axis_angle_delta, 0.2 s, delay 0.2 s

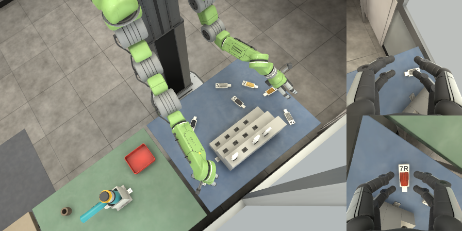R 639 -285 43, 0 0 -100, -85 -53 0, 41, tips 18 -29 146, 18 28 146, -18 29 146, -18 -28 147. L 571 304 111, 64 37 -67, 75 -46 47, 41, tips 18 28 146, 18 -28 146, -18 -28 147, -18 28 146. Base. Camera 743 -358 1257, -35 11 -93, 59 80 -13

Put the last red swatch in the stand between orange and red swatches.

right position: 0.0 -0.1 -0.3; gripper: 4.1; thumb: 0.0 0.0 0.0; index: 0.0 0.0 0.0; middle: 0.0 -0.1 0.0; ring: 0.0 0.0 0.0
left position: 0.0 -0.1 -0.1; rotation: 0.96 0.20 0.21 0.2; gripper: 4.1; thumb: 0.0 0.0 0.0; index: 0.0 0.0 0.0; middle: 0.0 0.0 0.0; ring: 0.0 0.0 0.0
base: 0.0 0.0 0.0
